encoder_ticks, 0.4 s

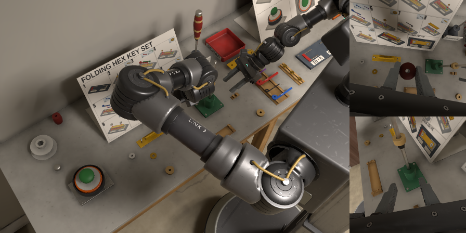R joints 55 59 -101 114 -9 -10 -123, 442 -204 119, 35 66 -66, 88 -47 0, 46. L joints 102 9 -114 120 -63 -31 -4, 501 44 265, 47 -18 -87, -37 -93 0, 31. Torso joints 851. Camera 56 629 1359, 32 -40 -86, -78 -63 0
2672,2725,900,3344,1944,1933,643,46,3206,2154,750,3413,1329,1701,2004,31,851

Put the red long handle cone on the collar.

2672,2725,900,3343,1944,1934,643,46,3233,2148,837,3385,1418,1824,1684,0,852
